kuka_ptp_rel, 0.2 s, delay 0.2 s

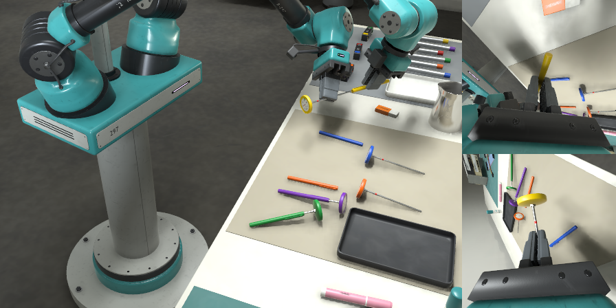R joints -41 65 89 -62 80 33, 628 108 116, 32 -70 -64, -61 36 -71, 3. L joints -6 53 71 -12 78 -103, 697 213 124, -33 -9 -94, 84 -48 -25, 8. Camera 1031 -945 750, -44 67 -59, 84 55 1

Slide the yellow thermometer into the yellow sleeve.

R: PTP_REL {A1 -0.31, A2 1.44, A3 -3.01, A4 0.48, A5 0.87, A6 -1.34}
R: GRIP(0.0)
L: GRIP(0.0)
